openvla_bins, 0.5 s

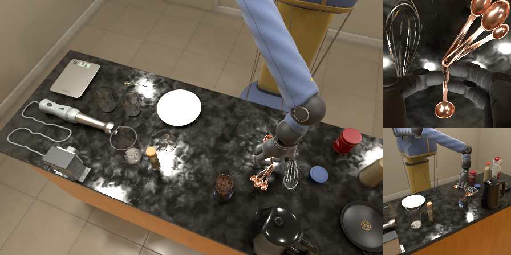R 305 127 1056, 5 44 90, -100 -2 6, 4, tips 0 -16 159, 15 11 161, -15 10 161. Camera 1032, -4 -51 -86

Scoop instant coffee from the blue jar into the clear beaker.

123 120 108 122 126 132 0 128 128 128 128 128 128 128 128 128
